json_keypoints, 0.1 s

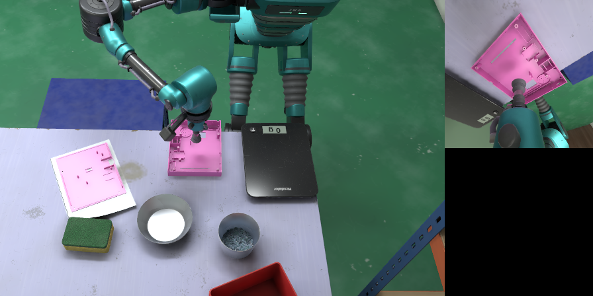R 411 -238 802, 1 0 -100, -46 -89 0, 40. Camera 1061 -220 1672, -58 4 -81, 1 100 4
{"arm": {"points": [410.7, -237.0, 922.0, 425.2, -210.9, 801.9, 397.5, -264.1, 802.0]}}

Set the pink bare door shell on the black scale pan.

{"arm": {"points": [408.8, -233.1, 920.4, 423.2, -206.5, 800.4, 395.5, -259.7, 800.3]}}
